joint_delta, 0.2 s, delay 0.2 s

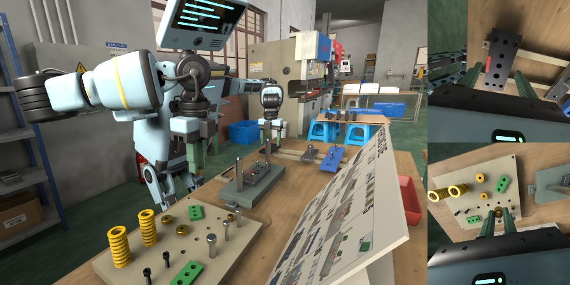R joints 115 63 -88 111 96 -98 44, 437 -330 184, -4 -1 -100, -9 100 -1, 18. L joints 97 77 -94 140 76 -82 -20, 303 308 55, 0 0 -100, 100 9 0, 72. Torso joints 461. Base. Camera 784 -653 377, -64 71 -28, 75 66 -6

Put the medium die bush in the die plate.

R490363512514524502654482 L497499498498498502499500 T501
